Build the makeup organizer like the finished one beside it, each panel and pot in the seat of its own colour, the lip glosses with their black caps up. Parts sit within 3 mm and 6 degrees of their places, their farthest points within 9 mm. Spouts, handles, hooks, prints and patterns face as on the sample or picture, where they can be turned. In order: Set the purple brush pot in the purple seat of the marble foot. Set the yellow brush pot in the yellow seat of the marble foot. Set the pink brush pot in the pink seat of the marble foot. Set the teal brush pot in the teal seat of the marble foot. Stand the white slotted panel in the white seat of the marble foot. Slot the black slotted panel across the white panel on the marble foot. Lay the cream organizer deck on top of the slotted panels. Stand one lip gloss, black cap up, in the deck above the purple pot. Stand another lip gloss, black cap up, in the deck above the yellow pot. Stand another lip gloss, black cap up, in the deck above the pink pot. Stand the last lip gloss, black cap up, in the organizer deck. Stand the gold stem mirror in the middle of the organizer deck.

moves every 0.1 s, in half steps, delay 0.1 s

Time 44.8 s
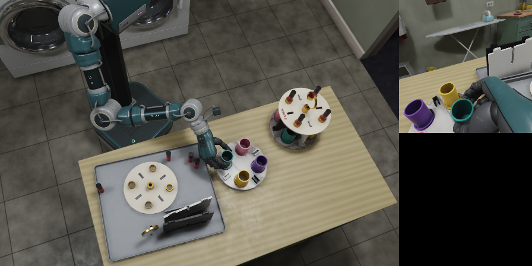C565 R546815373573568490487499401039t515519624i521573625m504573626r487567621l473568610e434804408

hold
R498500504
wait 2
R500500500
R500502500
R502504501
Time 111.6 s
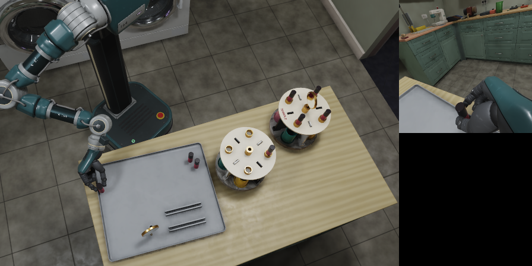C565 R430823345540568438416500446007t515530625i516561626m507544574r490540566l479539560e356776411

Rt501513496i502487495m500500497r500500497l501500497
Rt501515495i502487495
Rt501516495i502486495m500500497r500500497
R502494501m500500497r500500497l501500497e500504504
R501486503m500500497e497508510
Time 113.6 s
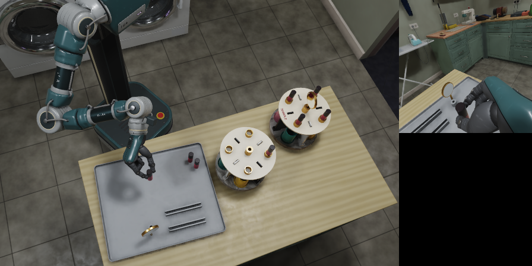C565 R482792349554569451432500426006t515531624i516560625m507545563r490542556l478542551e399792395

R606462510499484497500e595500484
R606468510499484497500e593496489
R608474511500484500500e591494492
R608478511500484500500e589490496
R610480512498484499500e586486501
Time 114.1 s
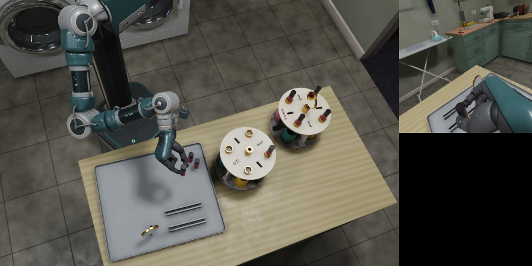C565 R511784351560568459443500418006t515531624i516560625m507545563r490542556l478542551e424791392

R610482512498484499500e582484504
R611482510500484500500e583480506
R611480510500482500500e582476508
R610480512501482498500e578472511
R606484510499484497500e575468513
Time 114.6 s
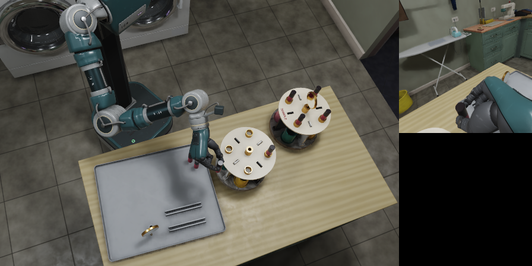C565 R540780353566569468456500410006t515531624i516560625m507545563r490542556l478542551e446785394

R602486510498486499500e571466516
R585492507500488500500
R564498508500490500500
R537504504
R516506504499496497500
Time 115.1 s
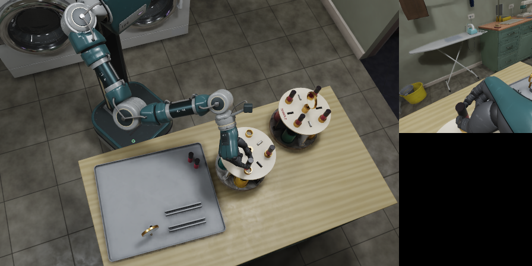C565 R560779355568569474465500406006t515531624i516560625m507545563r490542556l478542551e460778398

hold
hold
hold
R501500503
hold
hold
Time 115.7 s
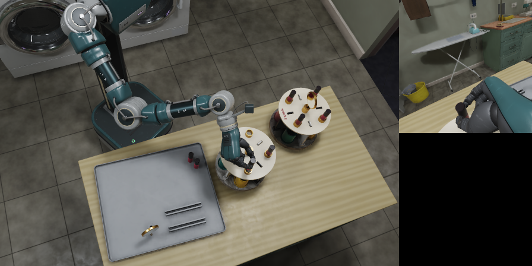C565 R561780355569568475466500406006t515531624i516560625m507545563r490542556l478542551e460779398

R499500502502500501500
R499502502503500499500
R500504500505500498500
R501506498505500498500
R501508498504500500500
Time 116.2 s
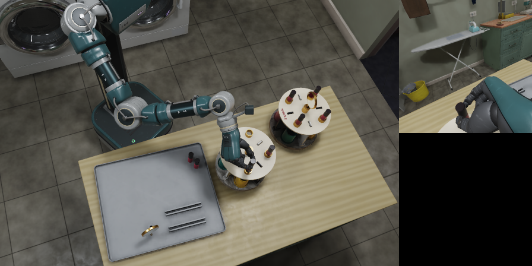C565 R561781355570568477466503406006t515531624i516560625m507545563r490542556l478542551e460779398

R499508502
R500508504
R500508504
R501510503
R499510502
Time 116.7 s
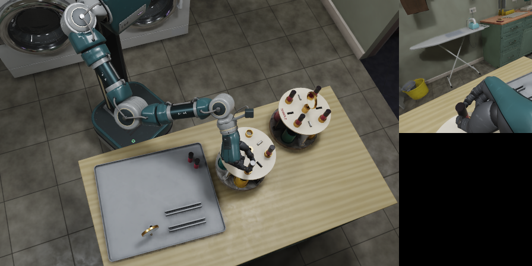C565 R561783354570568478466504406006t515531624i516560625m507545563r490542556l478542551e459780398

R498510504
R498510504t501515495i502487496r500501500
R501508503
R501508503
R500506504
